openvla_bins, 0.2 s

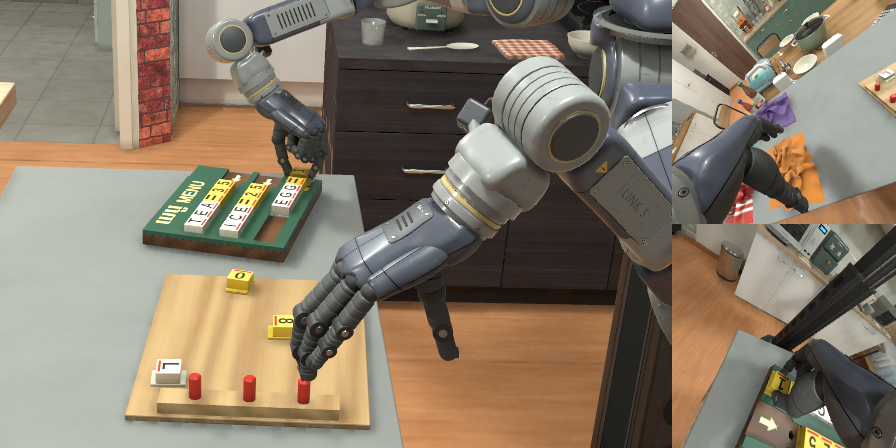R -58 -88 1813, -3 91 41, 98 11 -17, 12, tips 15 28 124, 15 66 125, 7 45 63, -10 43 56, -22 42 51. L 34 102 911, -5 91 41, 99 -1 15, 96, tips 15 12 123, 21 -106 124, 4 -106 125, -13 -107 122, -28 -104 102. Base. Camera 716, 5 -91 -41

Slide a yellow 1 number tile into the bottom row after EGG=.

129 130 127 128 128 128 0 129 128 128 128 128 128 128 128 128 128 128 128 128 128 128 128 128 128 128 128 128 255 128 128 128 128 128 128 128 128 128 128 128 128 128 128 128 128 128 128
